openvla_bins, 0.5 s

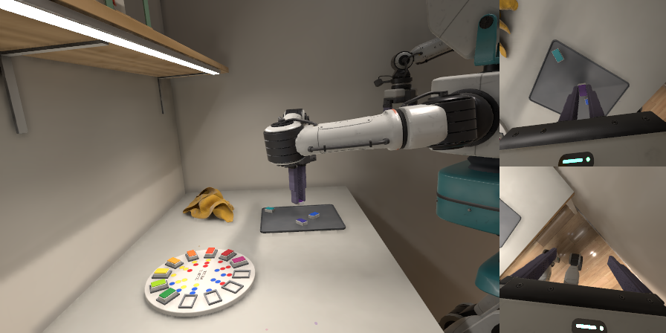R 547 -113 1106, 8 97 21, 85 -18 49, 128. L 160 105 994, 8 97 22, 83 -18 53, 19. Camera 1165, -8 -97 -21

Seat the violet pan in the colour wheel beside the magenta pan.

128 128 128 128 128 128 255 84 149 47 124 79 117 27
